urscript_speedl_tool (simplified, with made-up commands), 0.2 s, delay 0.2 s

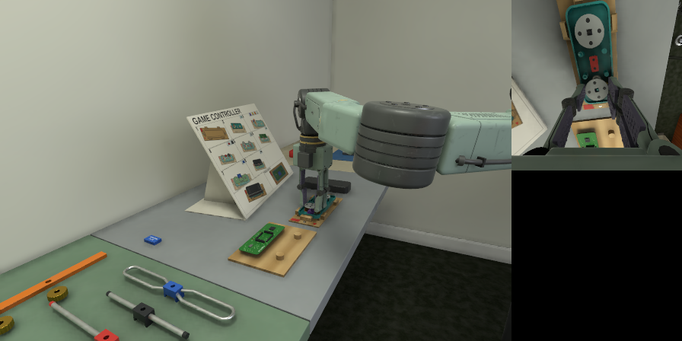R 131 300 718, -1 100 0, 77 1 -63, 37. Base. Camera 342, -1 28 96, 100 4 0

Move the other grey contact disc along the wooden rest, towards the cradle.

speedl(in_tool([0.005, -0.003, -0.002, 0.00, 0.00, 0.00]), a=5)
rq_move(188)
set_base([0.000, 0.000, 0.00])
